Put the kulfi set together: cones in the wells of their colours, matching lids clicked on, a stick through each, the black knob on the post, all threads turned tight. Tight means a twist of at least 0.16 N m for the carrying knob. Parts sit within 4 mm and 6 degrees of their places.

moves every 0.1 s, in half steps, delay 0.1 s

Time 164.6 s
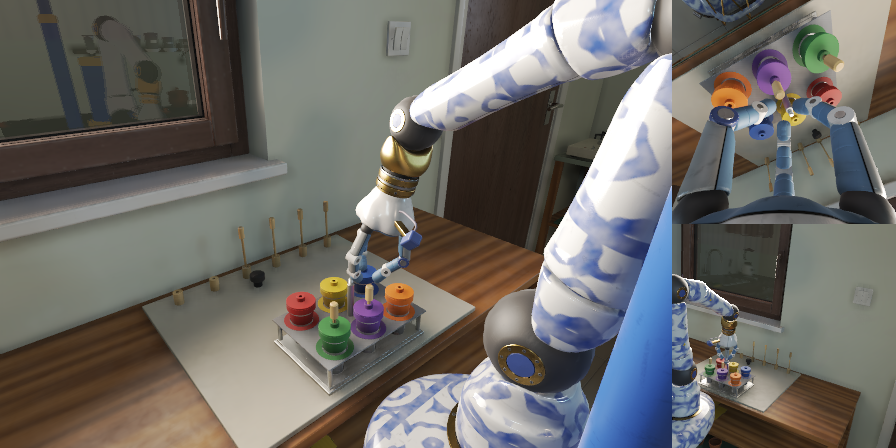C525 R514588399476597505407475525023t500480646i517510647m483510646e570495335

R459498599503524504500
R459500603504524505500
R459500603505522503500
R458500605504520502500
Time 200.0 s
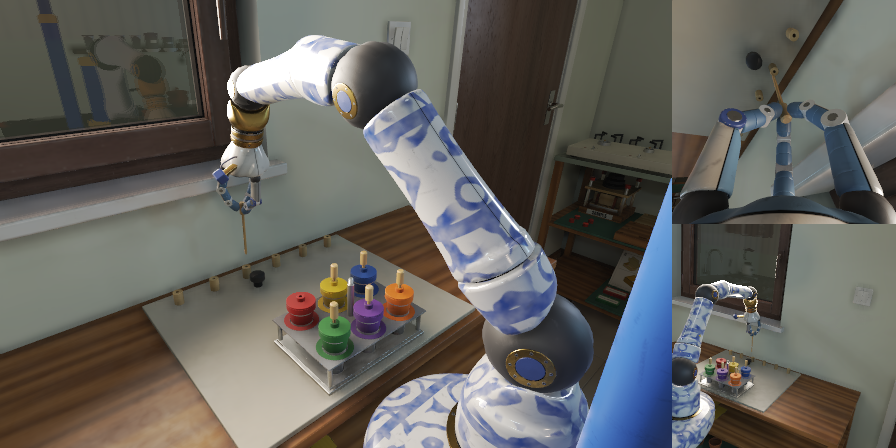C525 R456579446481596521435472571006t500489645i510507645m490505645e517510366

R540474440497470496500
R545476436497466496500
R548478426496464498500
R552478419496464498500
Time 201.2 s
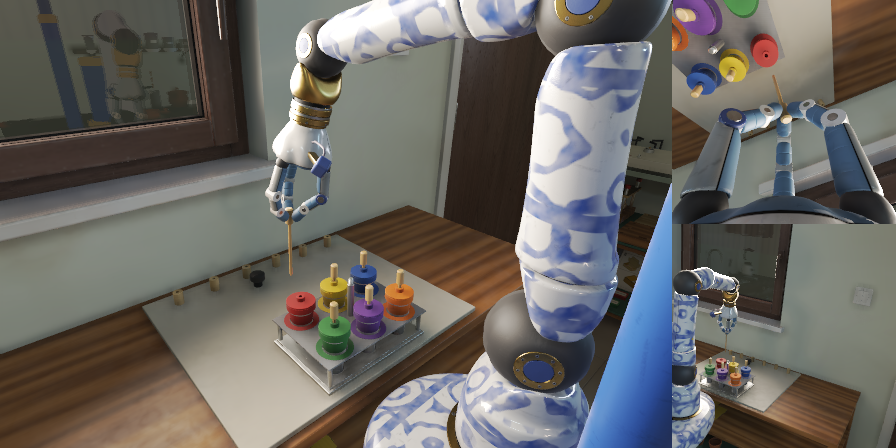C525 R486566401477597503404477516006t500489645i511506645m491505645e561494343

R511516483
R503514495
R500510500
hold
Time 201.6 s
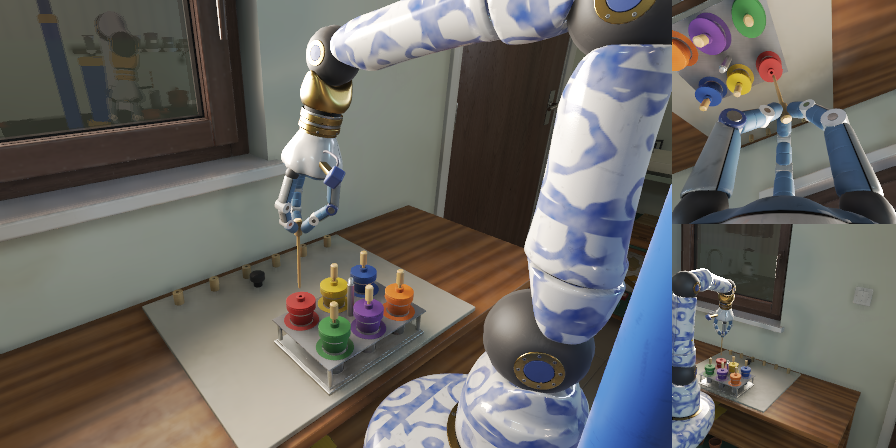C525 R488569397478597502404478515006t500489645i510506645m491505645e563495343

R500500500
hold
hold
R498506504499500497500
R496512507498500495500
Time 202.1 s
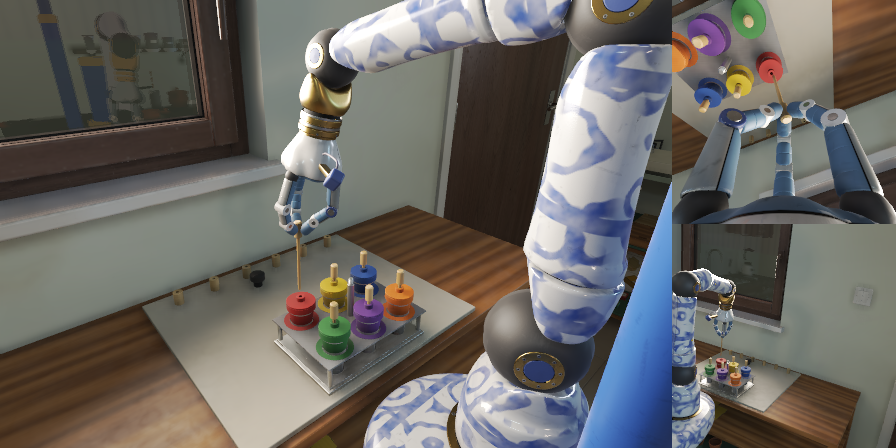C525 R488570397478598502404478516006t500489645i510506645m491505645e562494343

R497516505
R499518502
R500518500
R500516500
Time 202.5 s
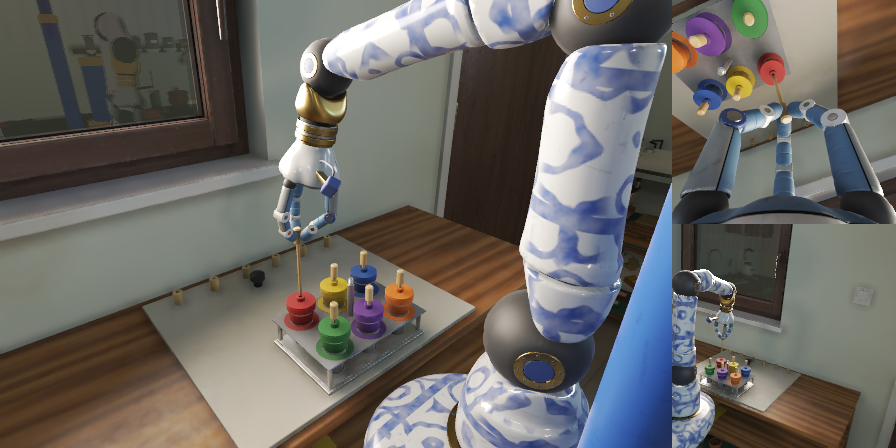C525 R487574398480598502403480516006t500489645i510506645m491505645e559494344

R502510501
hold
R500500500
hold
Rt500520487m527487479
R500508500
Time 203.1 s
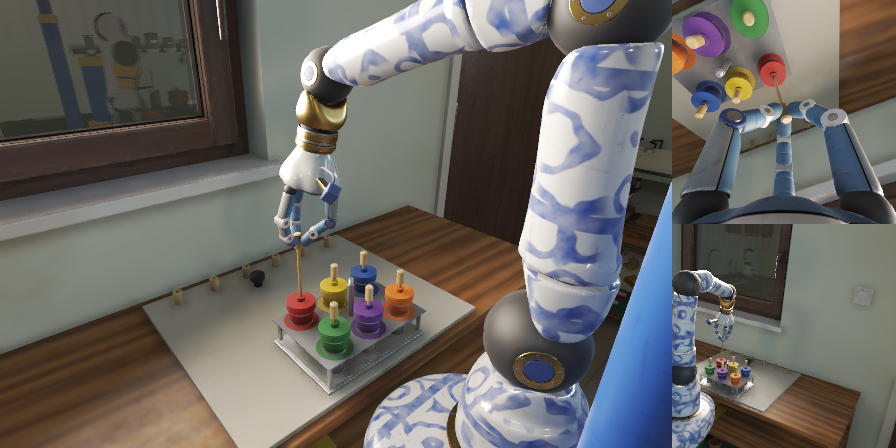C525 R488575398480598502403480516006t500489645i510506645m491505645e559494344

R500520500
R500540500
R500558500
R500564500t500521487i473483477m528486478
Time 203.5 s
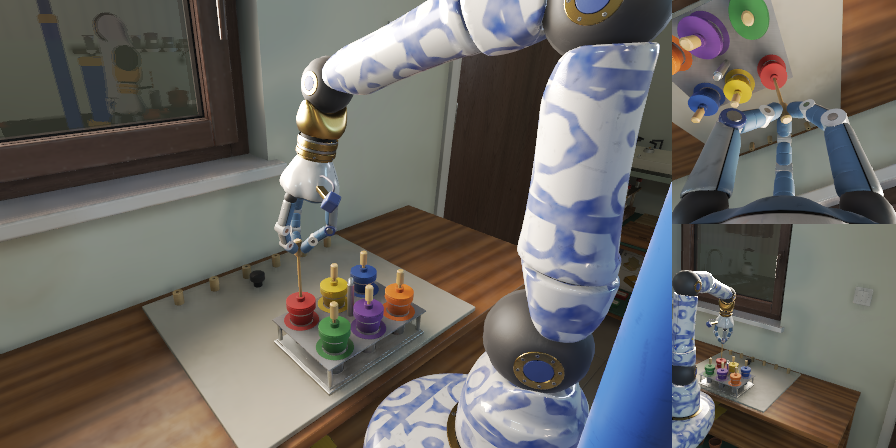C525 R488581398480598502403480516006t500489645i511506645m491506645e557495345

R500560500
R500550500
R500538500
R500526500
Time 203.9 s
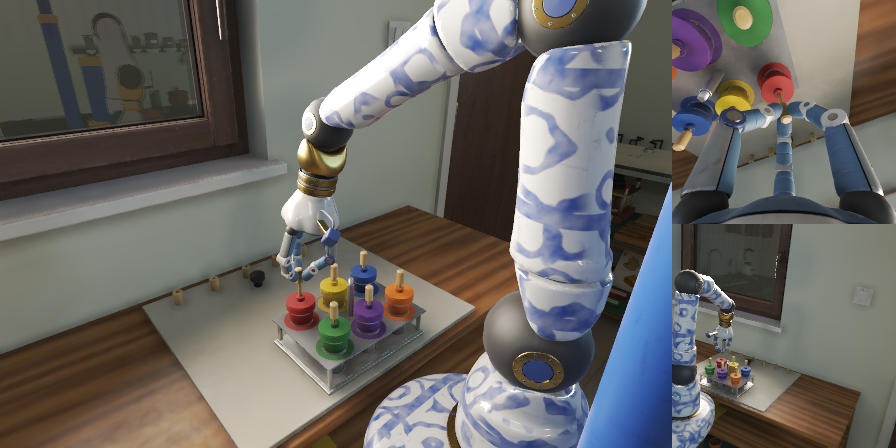C525 R488594398480598501403480516006t500489645i510506645m491506645e552495347

R500516500t500516491i479486484m522490485
R500510500t500506497i492495496m508496496
Rt500499500i501500500m499500500
Rt500499500i501500500m499500500
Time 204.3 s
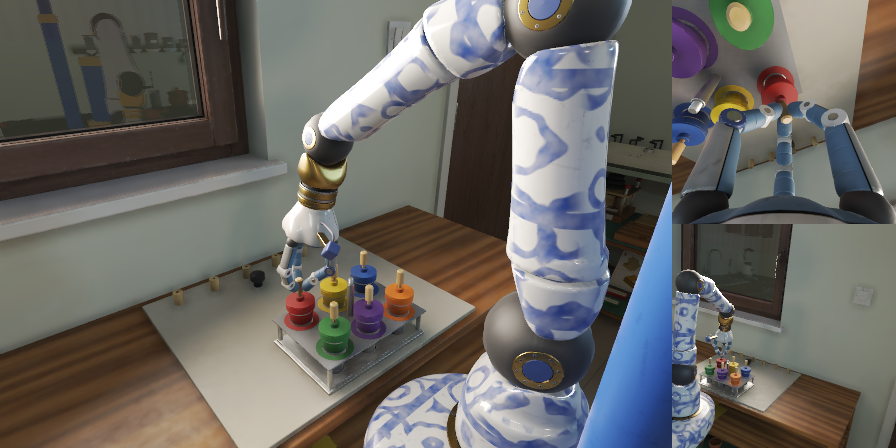C525 R488597398480598502403480516007t500489645i511507646m490506646e551495347

R500504500t500498500i501500500m499501500
Rt500498500i501501500m498501500
Rt500495500i503502500m495503500
Rt500494500i505503500m495503500
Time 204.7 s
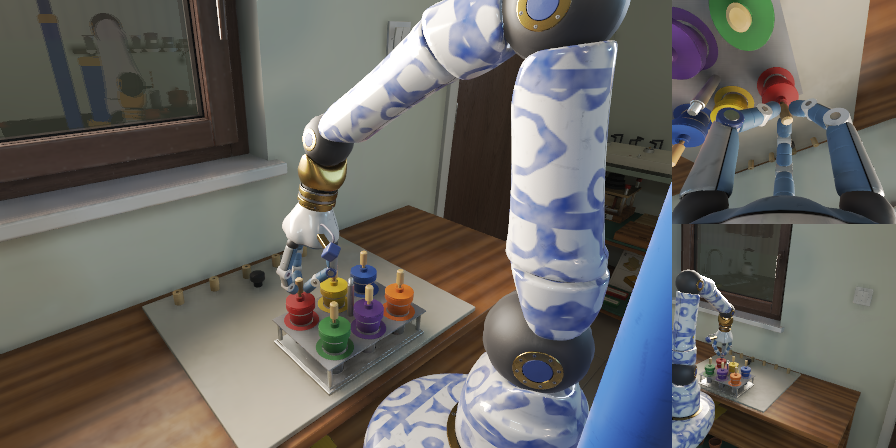C525 R488597398480598502403480516013t500486645i513508646m488507646e551495348

Rt500495501i503502501
Rm497501501
R500498500
R500488500
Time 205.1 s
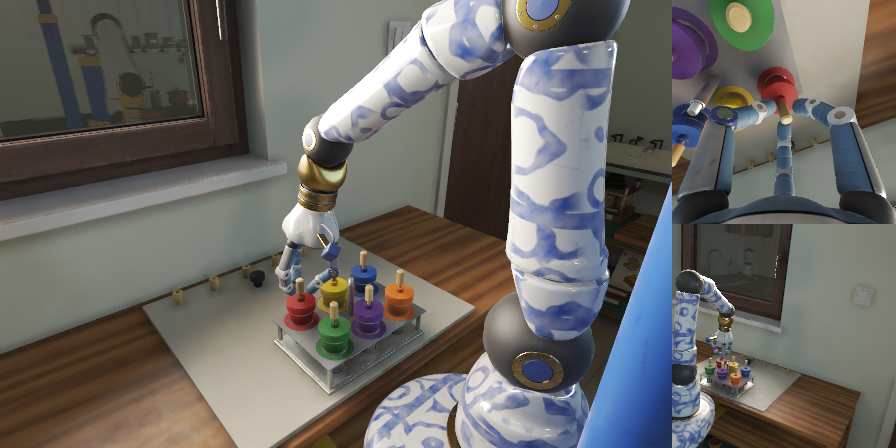C525 R488597398480598502403480516023t500480646i517510647m483510646e551495347

R498474504t500497500i503501499m497501500
R491458516t500492500i507504500m493504500
R482450533500498500500t500490500i509505500m492505500
R476466544501490498500
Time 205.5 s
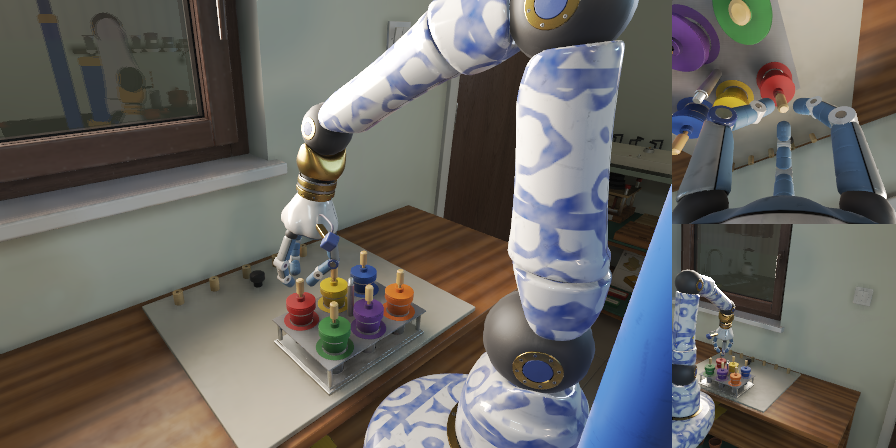C525 R486590400480598502403480515032t500476646i521512647m479512647e551495348

R472488546501482498500i504502500
R475500541502474496500m498501500
R482504533503468495500
R482506529505464496500
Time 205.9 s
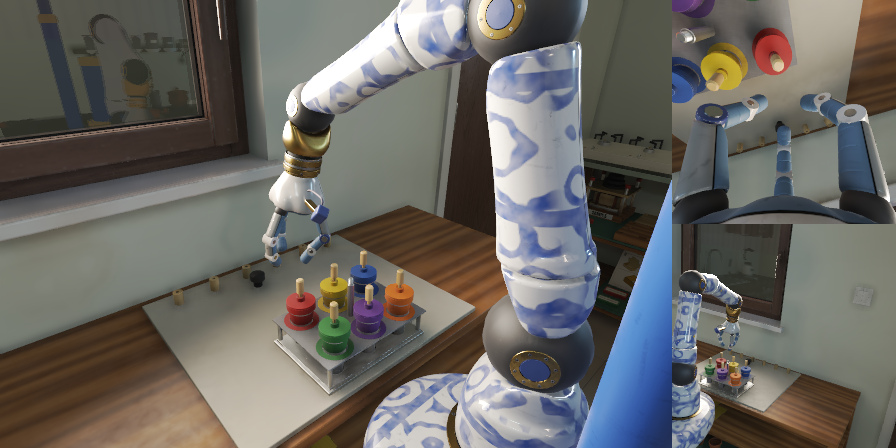C525 R481588410483598500402483500043t500470646i526515647m474515647e541497353

R480506532505464496500
R479508539503464495500
R477510542503464495500e451522527
R472512546505464496500
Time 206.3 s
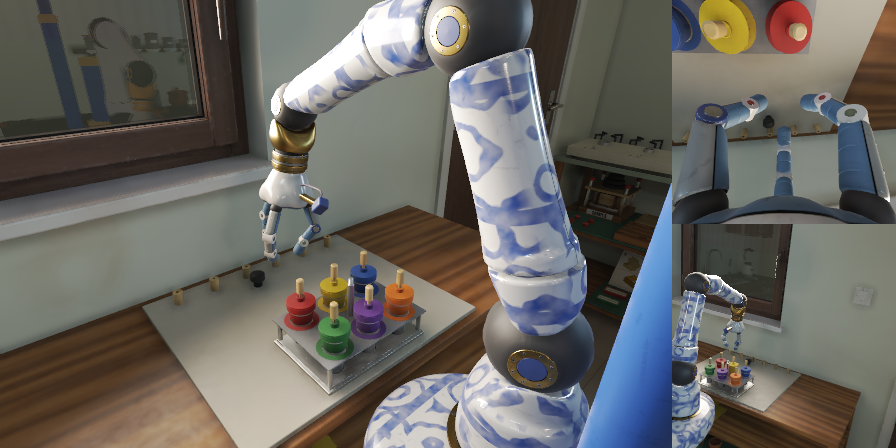C525 R477589417487599497405487473044t500470646i526515647m474515647e532501359

R469514547505464496500
R470516550506464494500
R473516549506466494500
R473514545505466496500
